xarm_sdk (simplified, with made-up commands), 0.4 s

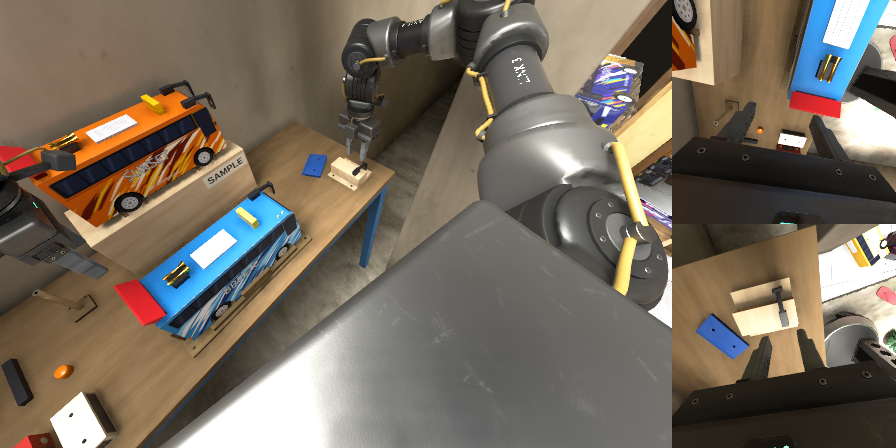R 551 -463 127, 0 0 -100, -97 -24 0, 36. L 500 169 272, 0 0 -100, -97 -24 0, 76. Base. Camera 107 -44 630, 45 -34 -83, -61 -79 0
right.set_servo_cartesian([551.1, -463.1, 126.7, 179.9, 0.2, -76.1])
right.set_gripper_position(281)
left.set_servo_cartesian([499.9, 169.0, 271.9, -179.9, -0.3, -76.2])
left.set_gripper_position(585)
base.move(0.0, 0.0, 0.0)

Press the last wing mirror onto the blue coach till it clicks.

right.set_servo_cartesian([551.0, -467.6, 90.7, 180.0, -0.1, -76.2])
left.set_servo_cartesian([499.8, 169.6, 271.6, -180.0, -0.3, -76.1])
